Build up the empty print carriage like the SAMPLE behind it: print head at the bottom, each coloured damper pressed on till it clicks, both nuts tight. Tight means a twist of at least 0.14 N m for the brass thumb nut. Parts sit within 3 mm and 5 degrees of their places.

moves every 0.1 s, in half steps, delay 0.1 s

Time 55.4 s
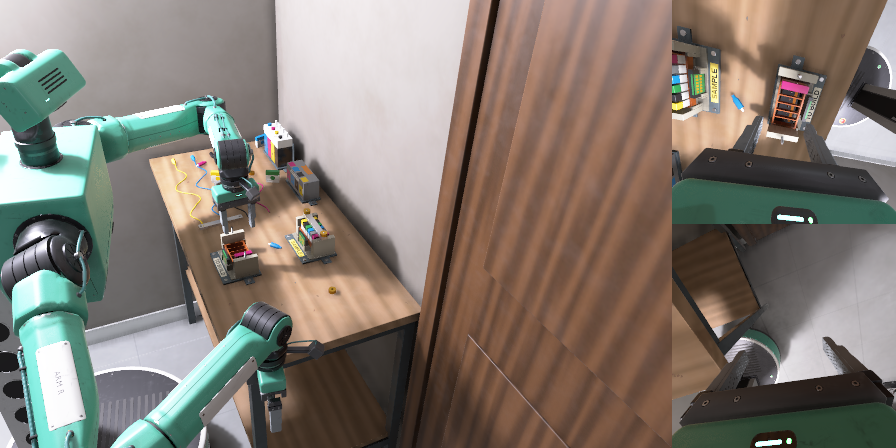C534 R474731429500600500526500403110e417687356 L440708554500600500412500452061e401668642

L458500622500486500500e376492577
L456500623500486500500e372490566
L456500623501486502500e371492555
L458498622501486502500e370490544
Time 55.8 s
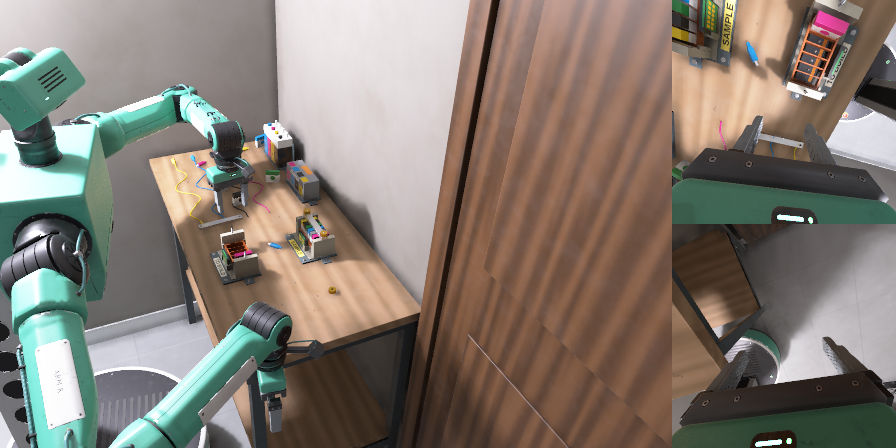C534 R474731429500600500526500403110e417687356 L431709579500600500418500443061e374666656

L458498622500486500500e367488534
Re502504504 L456498623502486499500e369486526
L458498622503486501500
L458498622503486501500
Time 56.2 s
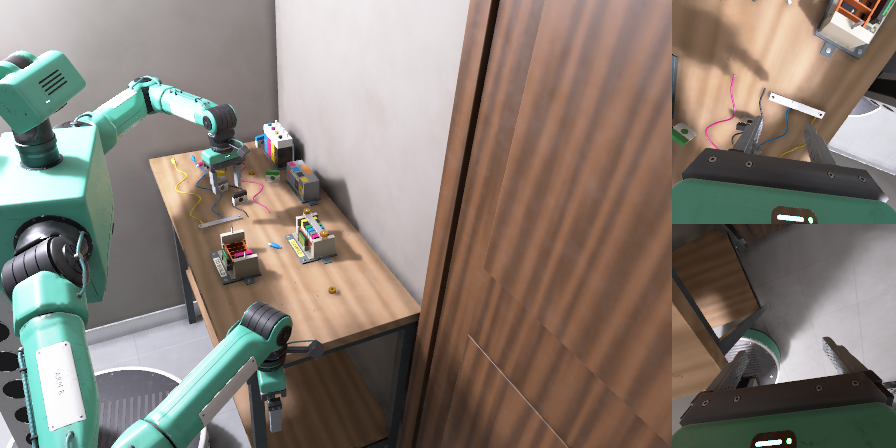C534 R474731429500600500526500403110e417687356 L423708604500600500424500435061e347663662

L459504619500486500500
L459508615500488500500
L463526601503490501500
L470542584503490501500
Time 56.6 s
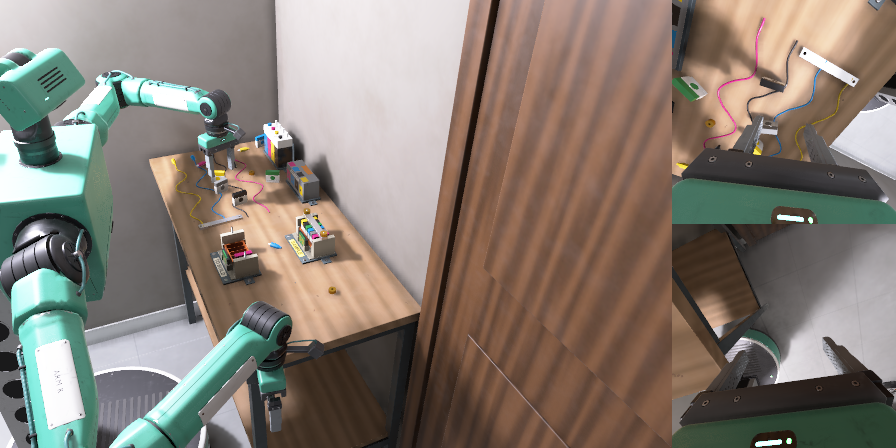C534 R474731430500600500526500403110e417687356 L415710629500600499430499429061e326660661

L482550552
L491546525
L497528506
hold
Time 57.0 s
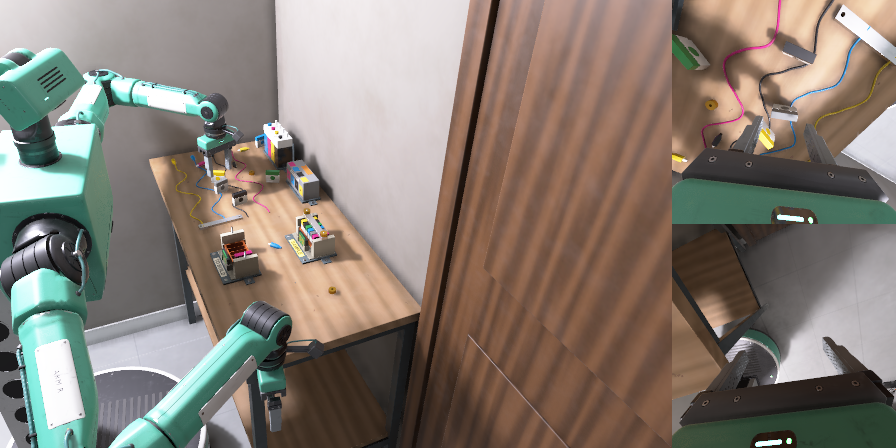C534 R474731430500600500526500403110e417687356 L412720639499600500433499426061e322660661

hold
hold
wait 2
L500498496
hold
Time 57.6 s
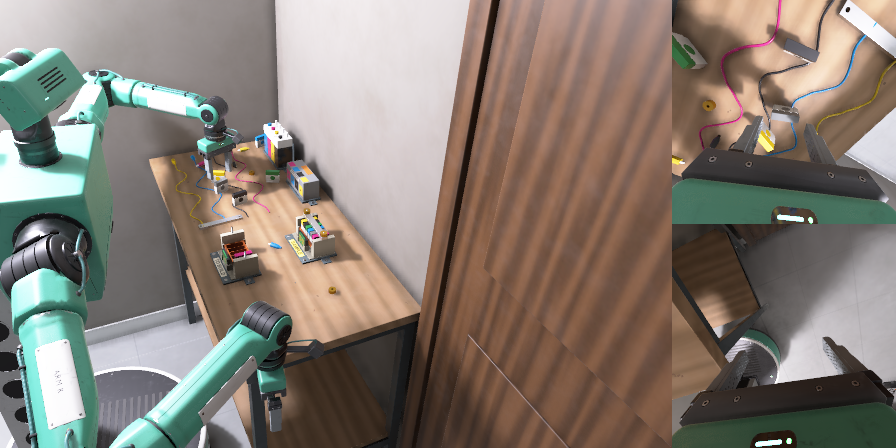C534 R474731430500600500526500403110e417687356 L412720639500600500433500426061e322660661

hold
hold
L497516499499498498500
L495534498499496498500
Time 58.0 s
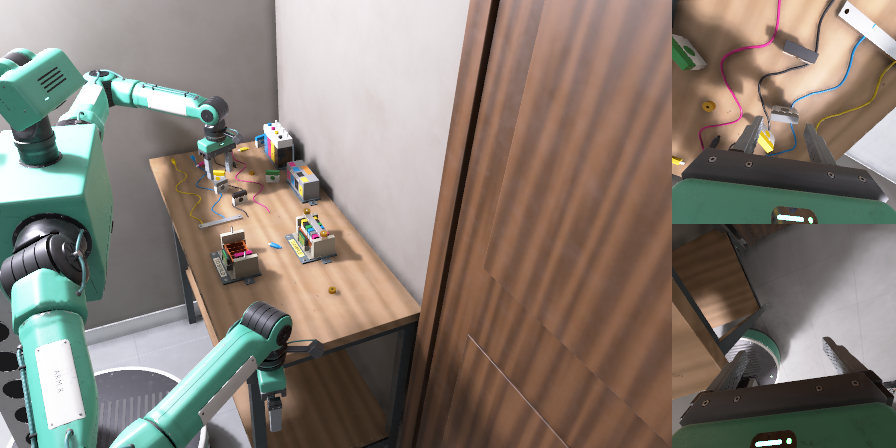C534 R474731430500600500526500403110e417687356 L413720638500600500433500426061e322660661

L495540498
L497534499
L499518498
L499506498
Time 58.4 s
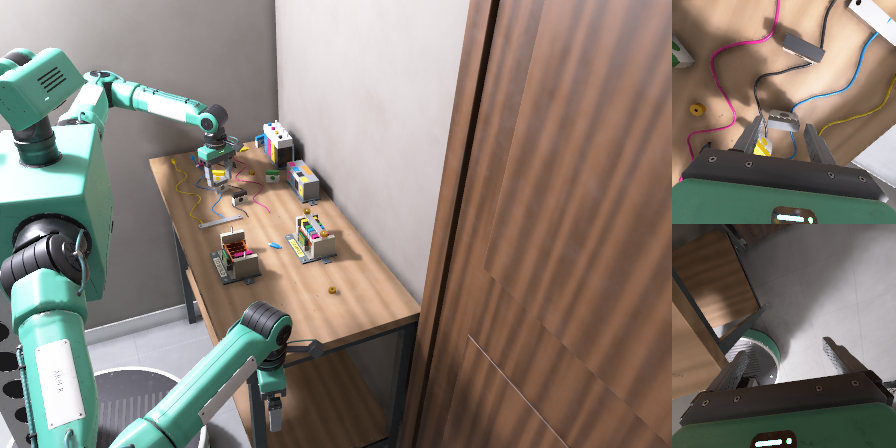C534 R474731430500600500526500403110e417687356 L412728638500600500434500425061e322661661

hold
hold
L497498499500500500460
L497498499500500500460
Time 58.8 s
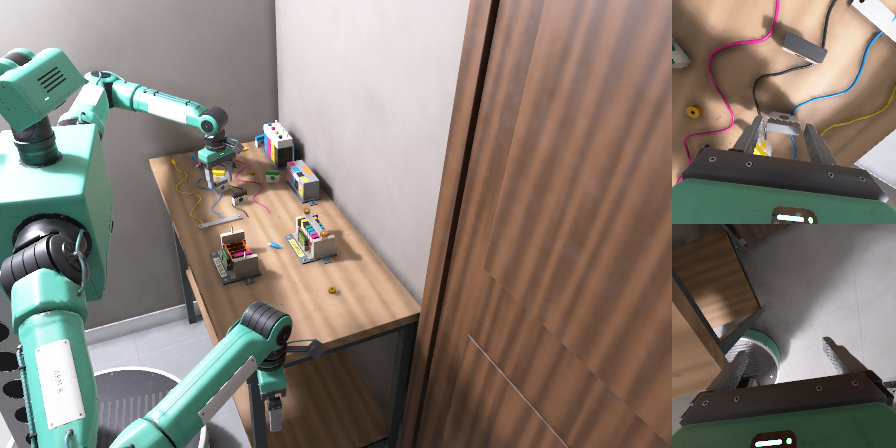C534 R474731430500600500526500403110e417687356 L412728638500600500434500425047e322661661

L497498499502500499460
L500498500502500499490
L500498500500500500490
L499498498500500500490
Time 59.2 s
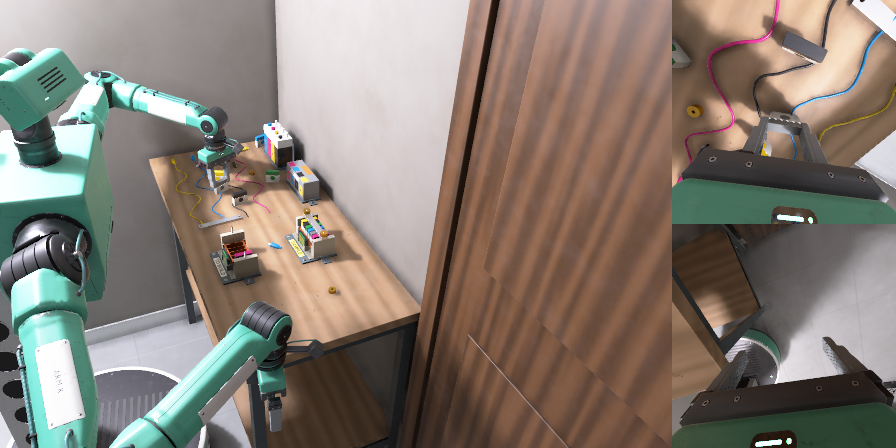C534 R474731430500600500526500403110e417687356 L412728638500600500434500425045e322661661

L497498499
hold
hold
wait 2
L499474498
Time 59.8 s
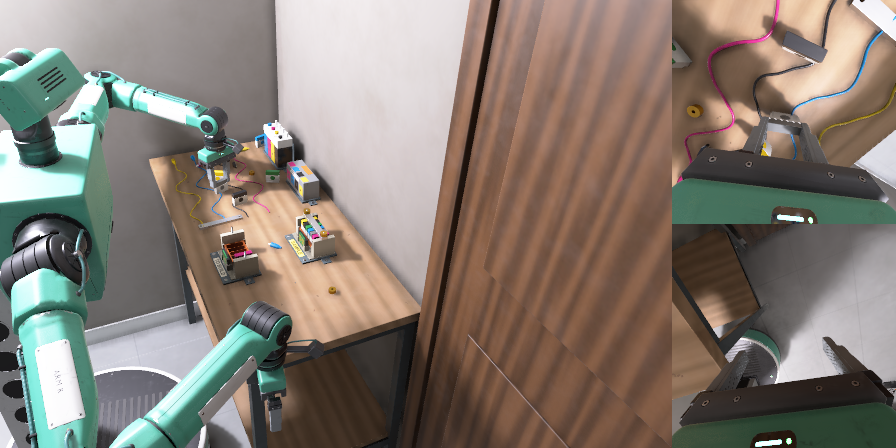C534 R474731430500600500526500403110e417687356 L412728638500600500434500425045e322661661

L499444498
L500412496
L502396487
L512402459498504501500
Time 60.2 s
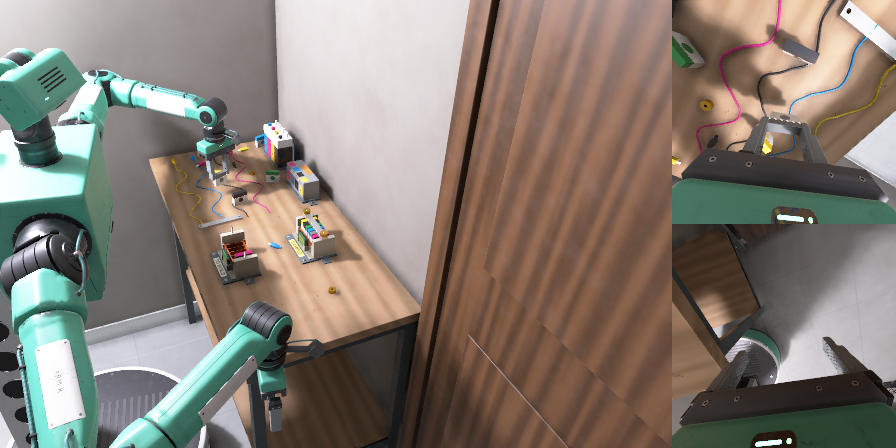C534 R474731430500600500526500403110e417687356 L412716637501600500434501425045e321659660

L523422429498508501500
L532452402500512500500e583506512
L535478391500514500500e593506509
L537492383500514500500e609504505
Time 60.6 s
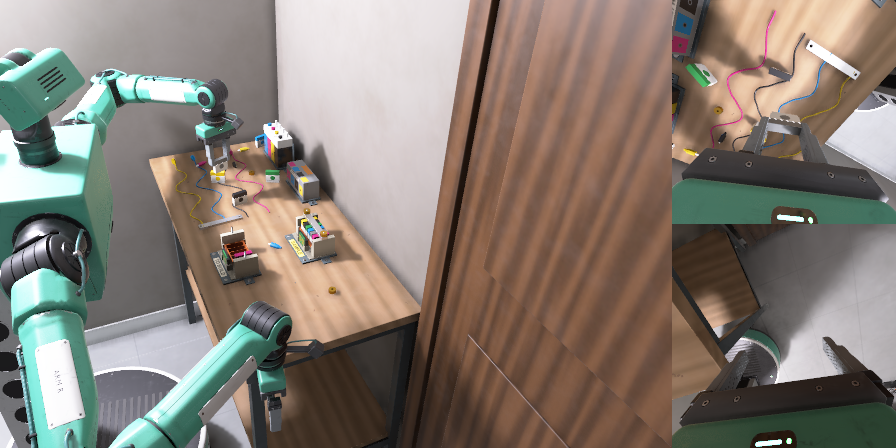C534 R474731430500600500526500403110e417687356 L417702622500600500429501429045e336661662

Re501508502 L536500384498514501500e616510497
L537500381498514501500e622510492
Re500498500 L537500381497514499500
L536498384499514498500e629508470
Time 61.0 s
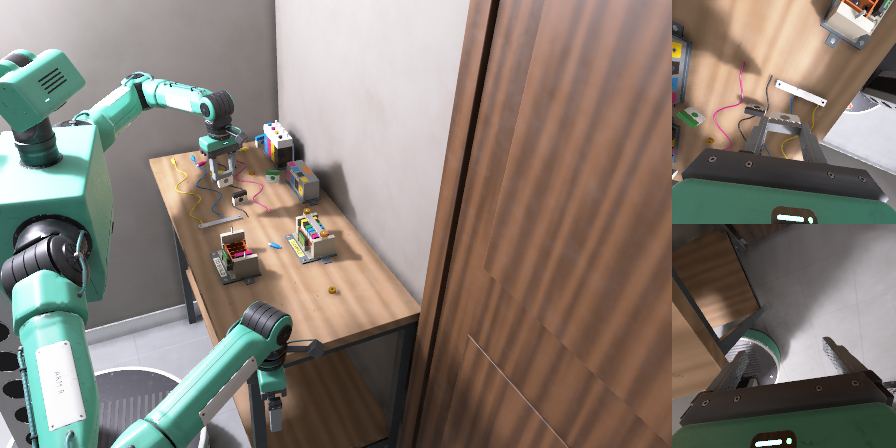C534 R474731430500600500526500403110e417688356 L425702598500600500423500437045e361662660

L536496384499516498500e630512463
L536502384500514500500e631512453
L537500386500514500500e629504441
L536496388498514501500e619500435
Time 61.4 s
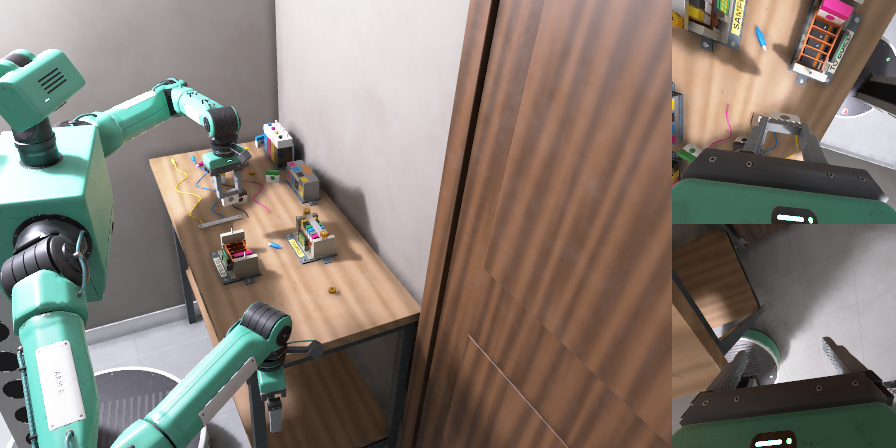C534 R474731430500600500526500403110e417688356 L432702574500600501416500445045e388663650

L534498389497514499500e611502428
L530502398499512498500e595502432
L527508406499512498500
L524522422499510498500
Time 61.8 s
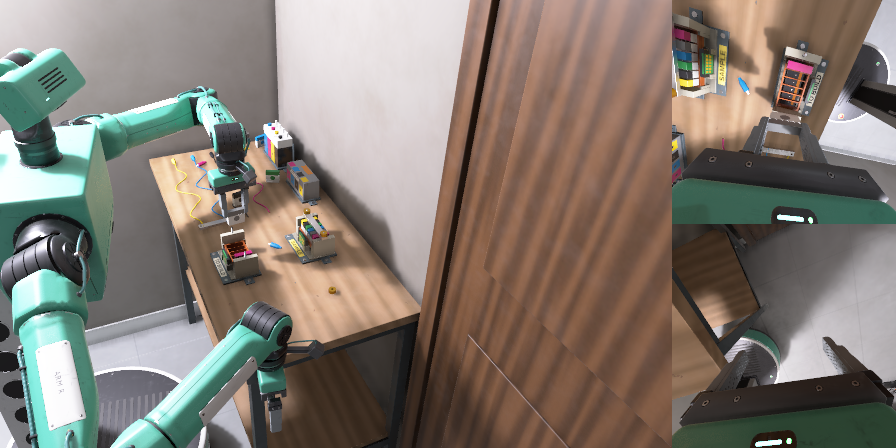C534 R474731429500600500526500403110e417687356 L439702552500600501412500453045e409663635

L519538438497508499500
L509550466
L502558490500502500500
L496554502
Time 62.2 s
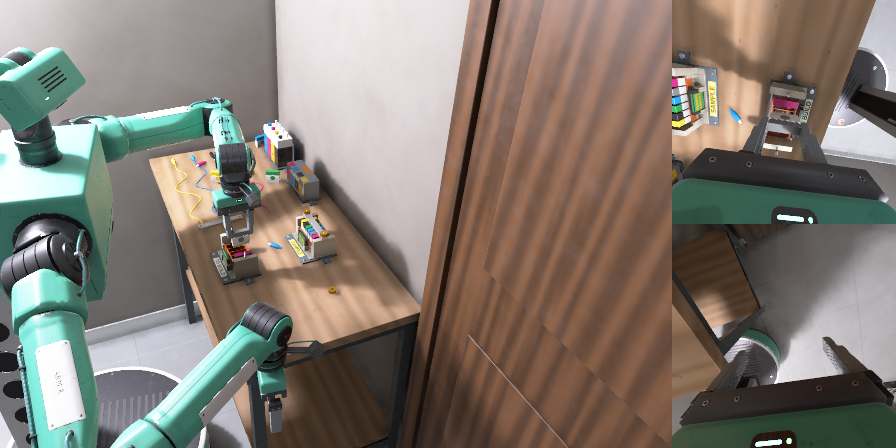C534 R474731429500600500526500403110e417687356 L443710540500600500410500457045e415669629

L496544502
L498524501
hold
hold
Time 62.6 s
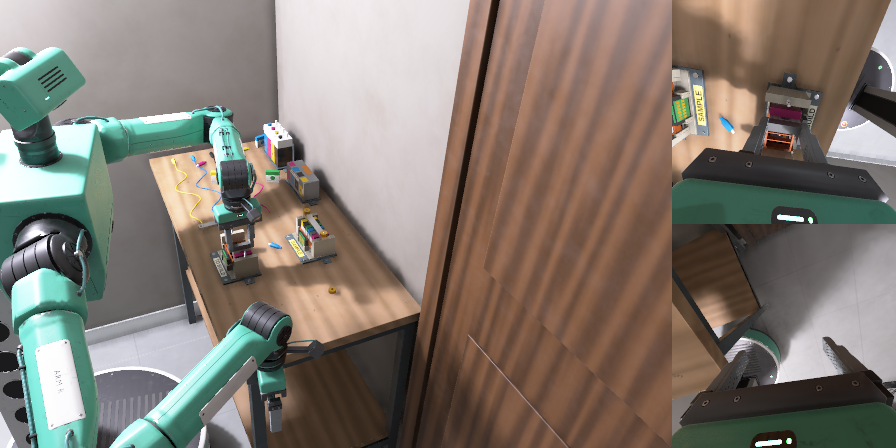C534 R474731429500600500526500403110e417687356 L443718541500600500409500458045e414673629

hold
hold
hold
L497498504
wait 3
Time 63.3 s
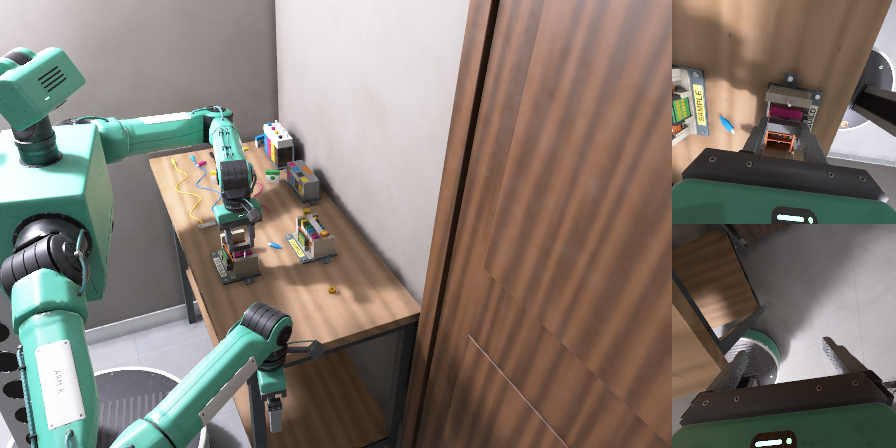C534 R474731429500600500526500403110e417687356 L443718541500600500409500458045e414673629

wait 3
L496500502
hold
L498504501
L498508501
L498510501
L496510502
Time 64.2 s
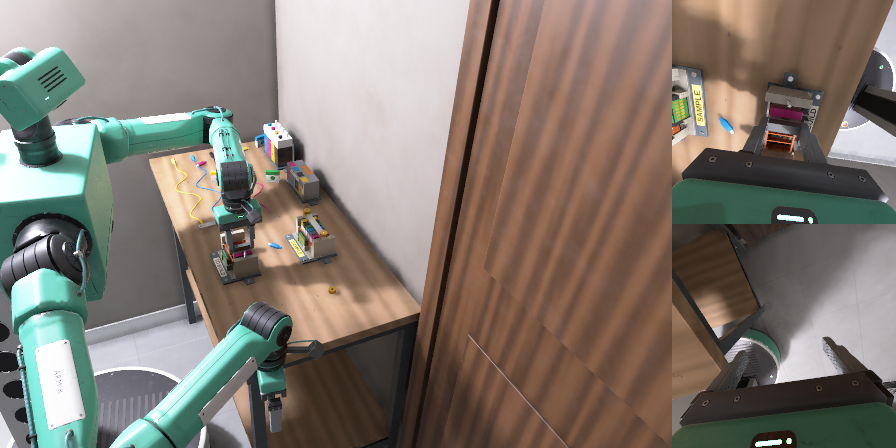C534 R474731429500600500526500403110e417687356 L443720541500600501409500458045e414673629

L498510501
L498510501
L498508501
L498506501
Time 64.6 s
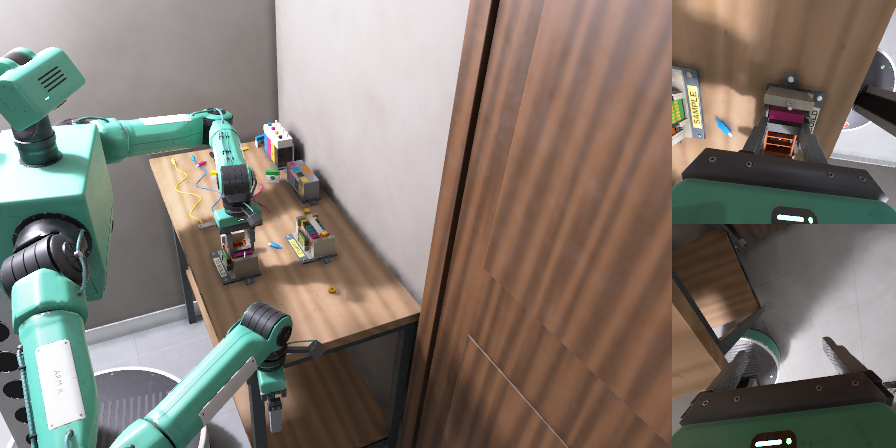C534 R474731429500600500526500403110e417687356 L443722541500600500409500458045e414675629

hold
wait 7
L496502502
L496506502
L496510502
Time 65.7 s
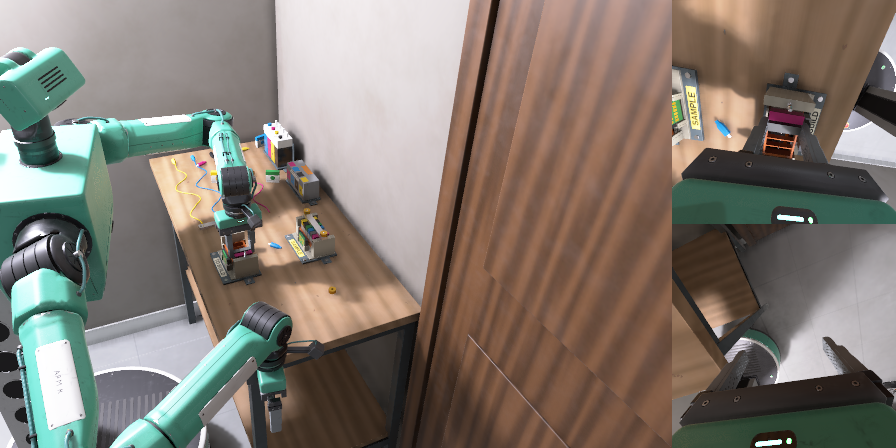C534 R474731429500600500526500403110e417687356 L443722541500600500409500458045e414675629

L496516502
L496520502
L496524502
L496528502
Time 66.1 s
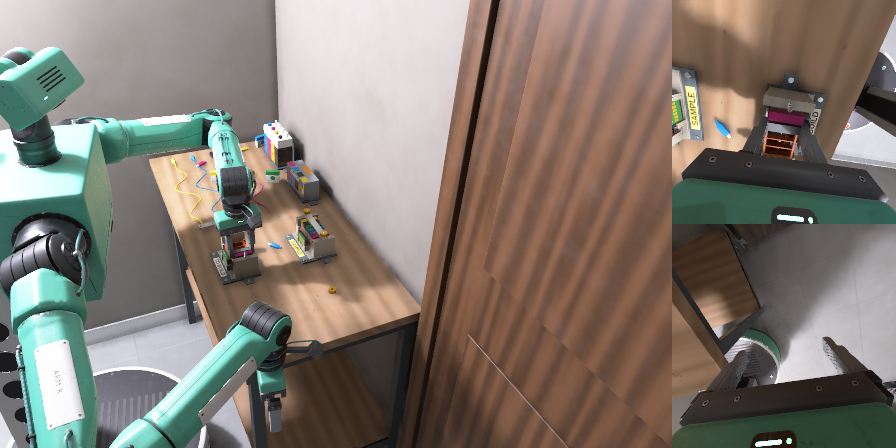C534 R474731429500600500526500403110e417687356 L443723541500600500409501458045e414675629

L498500501
hold
hold
L496500502
